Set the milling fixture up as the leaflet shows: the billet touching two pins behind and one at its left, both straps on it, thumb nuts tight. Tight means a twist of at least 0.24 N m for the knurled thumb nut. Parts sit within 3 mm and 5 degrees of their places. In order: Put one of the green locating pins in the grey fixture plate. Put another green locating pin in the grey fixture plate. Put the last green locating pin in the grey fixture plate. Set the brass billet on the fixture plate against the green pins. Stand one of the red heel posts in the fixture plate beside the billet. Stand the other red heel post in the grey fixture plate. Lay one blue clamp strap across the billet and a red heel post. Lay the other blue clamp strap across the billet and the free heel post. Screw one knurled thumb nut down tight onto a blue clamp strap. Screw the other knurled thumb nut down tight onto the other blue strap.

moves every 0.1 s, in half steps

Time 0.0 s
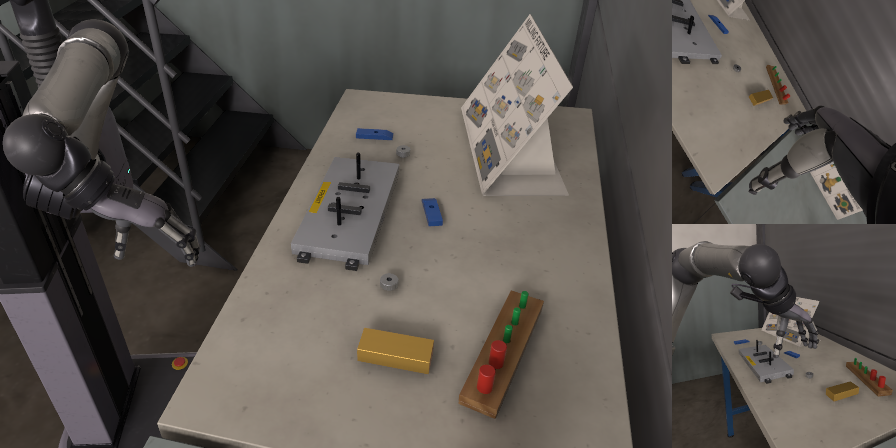C537 R430627412500600500600500502080t513490603i518589604m503590605r489590602e401584482

R500498502
R500500502
Re502494500
Re504486499
R498500502e506478499
Re506472499
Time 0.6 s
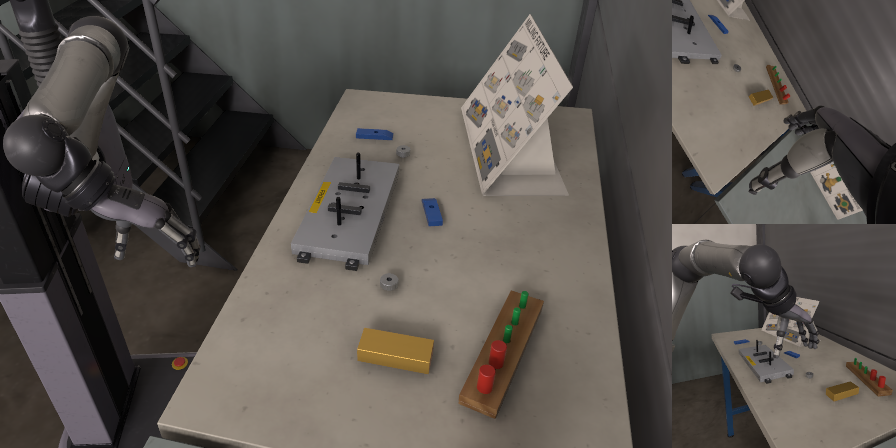C537 R430627412500600500600500501080t513490603i518589604m503590605r489590602e401583482

Re508466498
Re508460498
Re509456496
Re511454495
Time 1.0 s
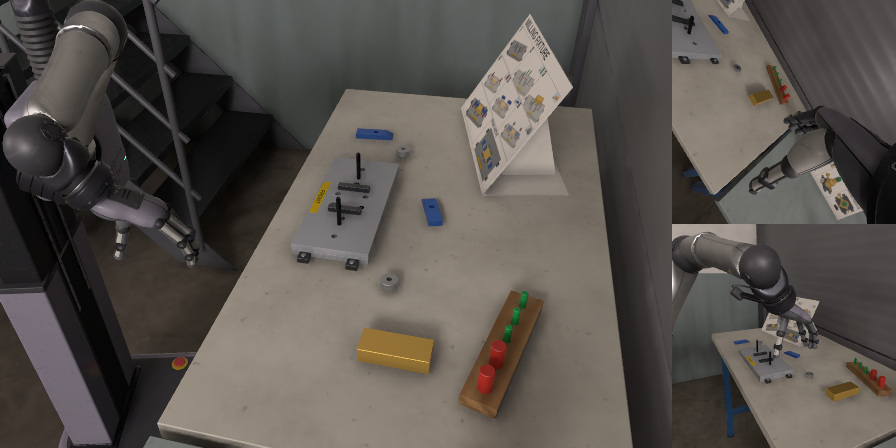C537 R430627412500600500600500501080t513490603i518589604m503590605r489590602e403576482

Re511454493
Re511456493
Re508458492
Re508462492
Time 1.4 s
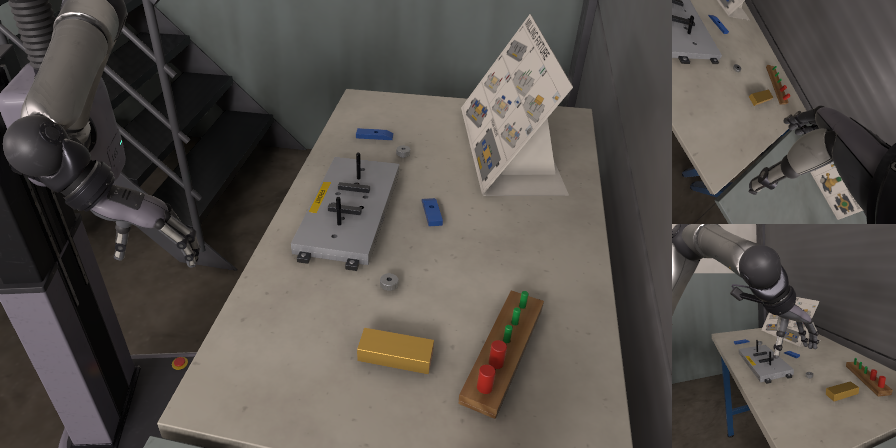C537 R430627412500600500600500501080t513490603i518589604m503590605r489590602e404568481

Re506466492
R500496502e506472492
Re505480495
hold
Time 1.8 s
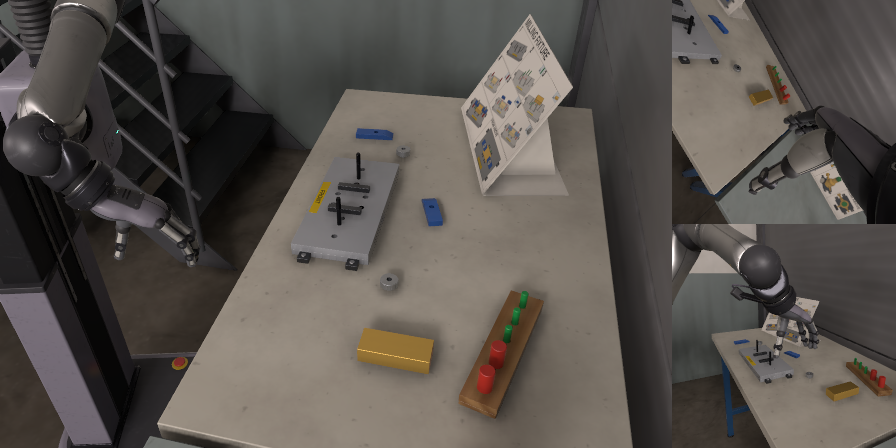C537 R430627412500600500600500502080t513490603i518589604m503590605r489590602e406563480

hold
hold
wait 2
Ri501500500r500493501
Rm501500500r500468497
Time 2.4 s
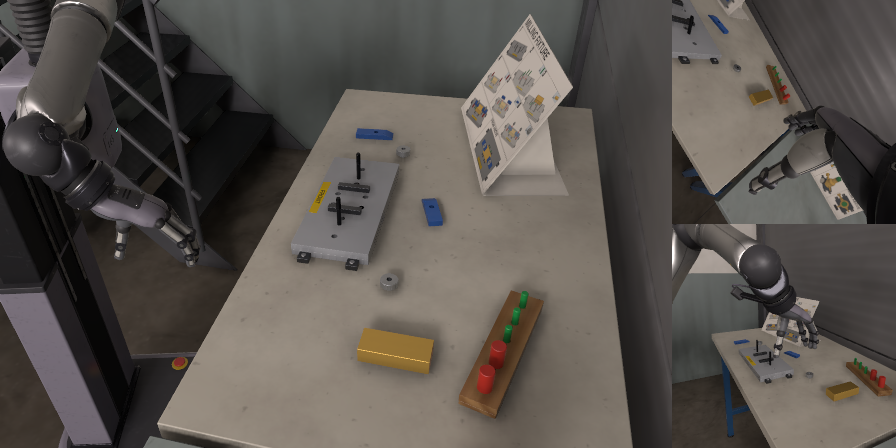C537 R430627412500600500600500502080t513490603i518589604m503590605r489589602e406563479

Ri502500500m502500500r501447475
Rr502454458
Rr502476461
Rr501494478
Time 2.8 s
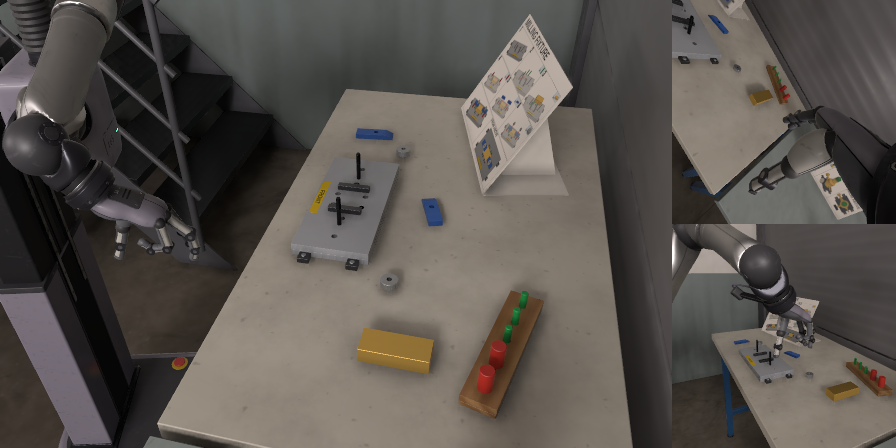C537 R430627412500600500600500502080t513490603i520589604m505590605r491534563e406563479

hold
Rr500500495
B503498500
B511493500
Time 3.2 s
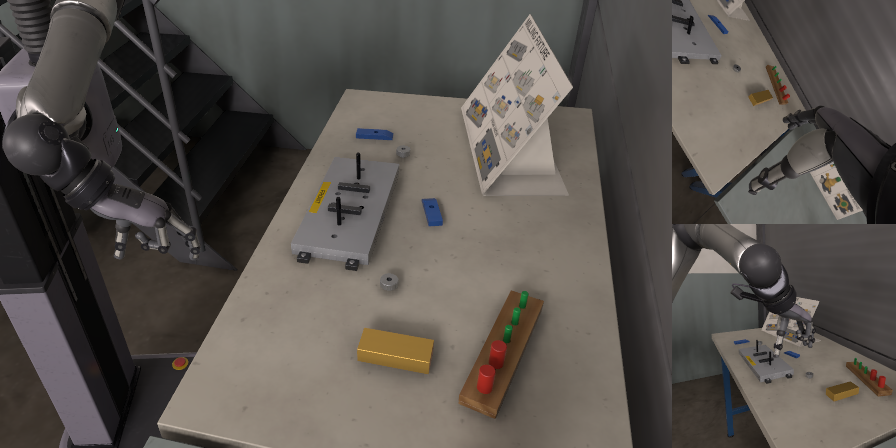C537 R430627412500600500600500502080t513489603i520589604m505590605r492533557e406563479

B523486500
B534480500
B543475500
B549471500
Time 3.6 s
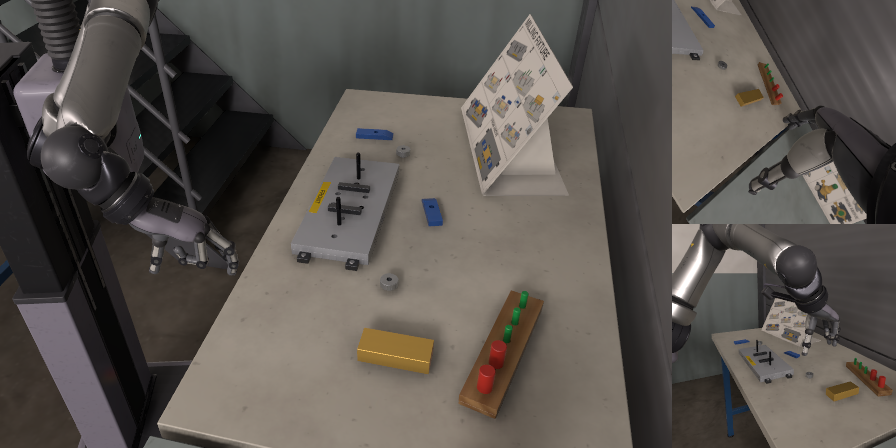C537 R447627402500600500600500502080t513489603i520589604m505590605r492534556e420563471

B552469500
R498498502 B552469500
B548471500
B541475500
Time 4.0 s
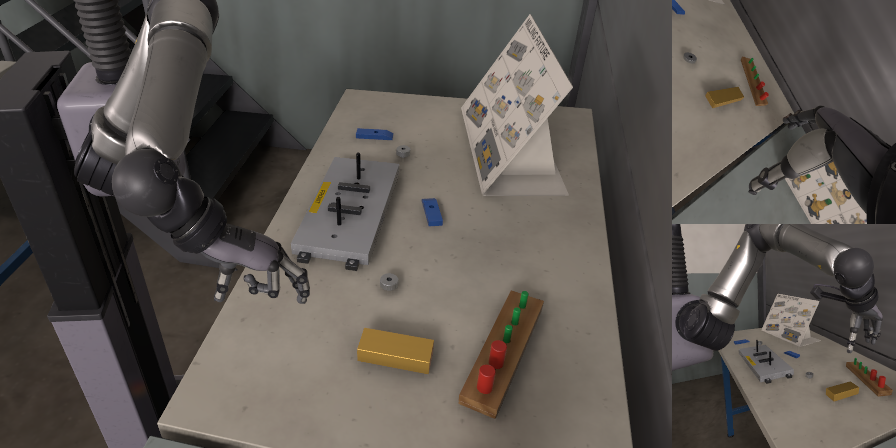C537 R470628389500600500600500502080t513489603i520589604m505590605r492534556e442563459

B532481500
B522487499
hold
hold
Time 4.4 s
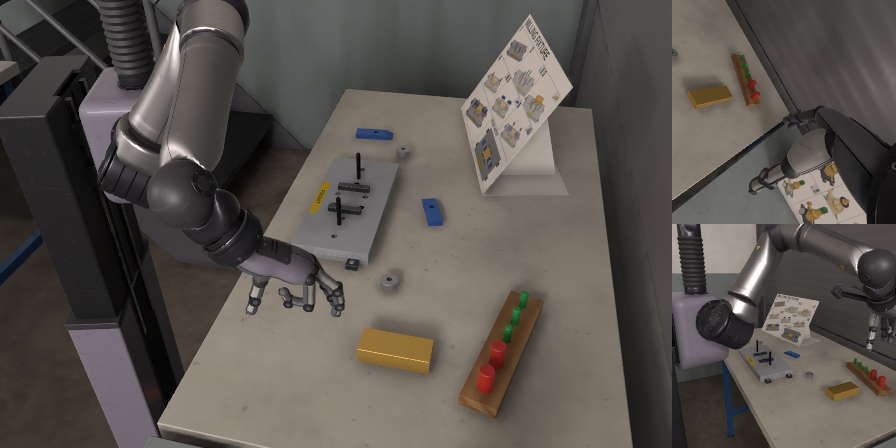C537 R477628385500600500600500501080t513489603i520589604m505590605r492534556e452563453

hold
hold
hold
hold
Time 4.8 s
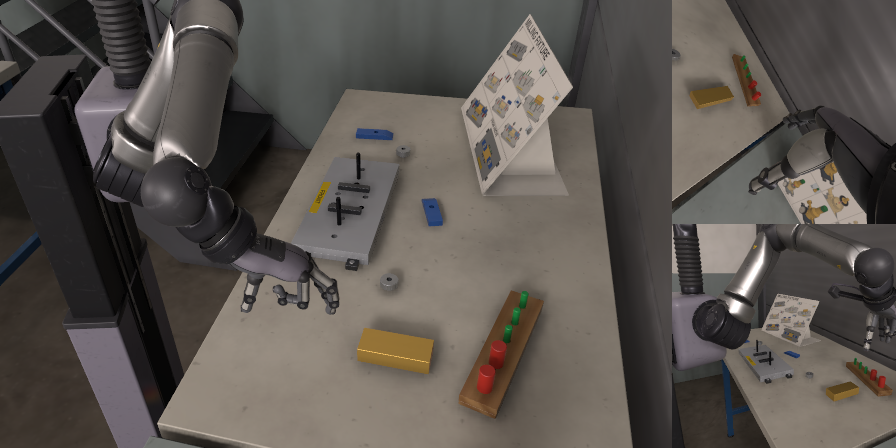C537 R476627385500600500600500501080t513489603i520589604m505590605r492534556e452563453

hold
hold
R515498513t500503501i500495501m500497500
R536500523t500511501i500486501m500488500
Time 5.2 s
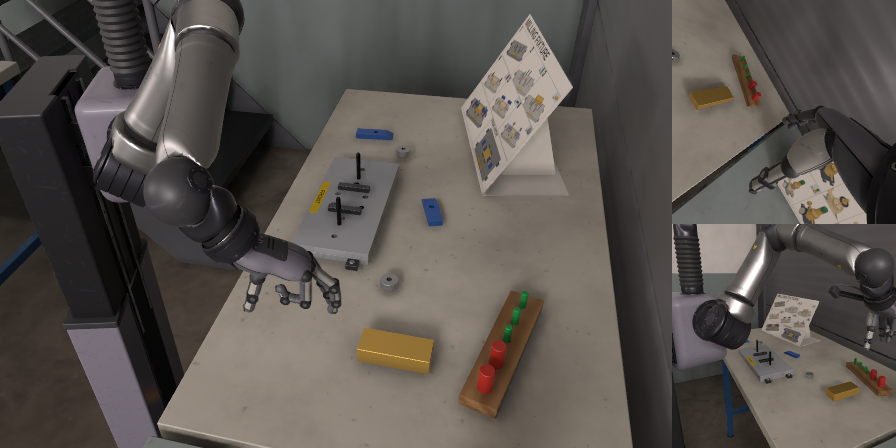C537 R477627386500600500600500501080t513491604i520586605m505588605r492534556e452563453

R566502536500502500500t500511501i500486501m500488500
R589504549t500513500i500489500m500488500e530522549
R604508560500504500500t500510500i500489500m500488500e535528556
R613512564t500512500i500489500m500488500e536534558
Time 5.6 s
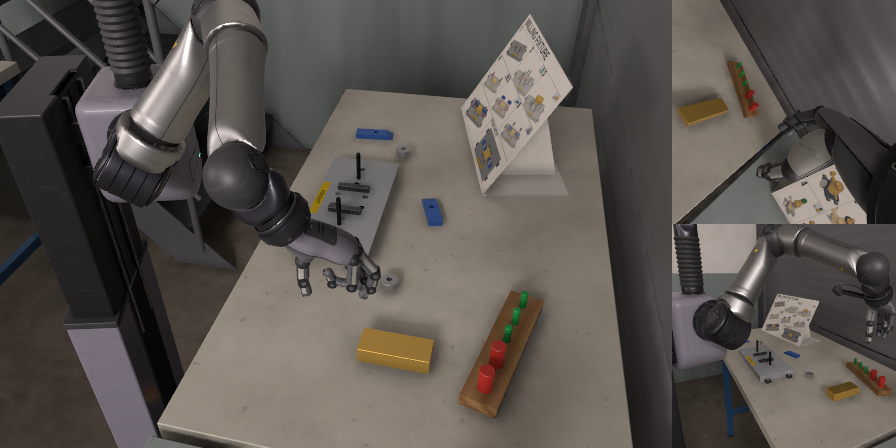C537 R492628394500600500600500500052t513506605i520569606m505572605r492534556e456566461

R617518566500504500500t500514500i500489500m500488500e535536554
R617522566500504498500t500512500i500488500m500488500e534538550
R616528566500504498500t500510500i500494500m500489500e525530537
R614532566500504498500t500505500i500494500m500495500e511516522
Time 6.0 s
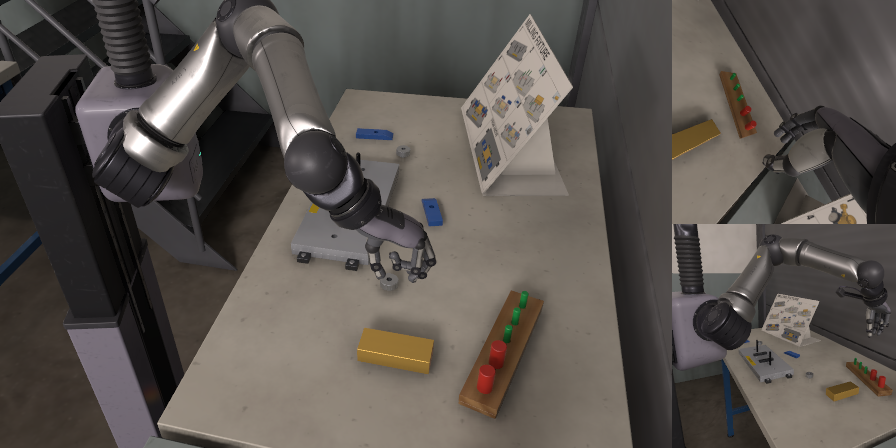C537 R513633405500600500600500498026t513519605i520558606m505558606r492534556e462572469

R613538564t500503500m500496500e503504503
R611542563500504500500t500500499m500499500e502500489
R610548561t500506499i500496499m500495499r500500499e507504478
R608554561500504498500t500503500i500500499m500499500e520518479
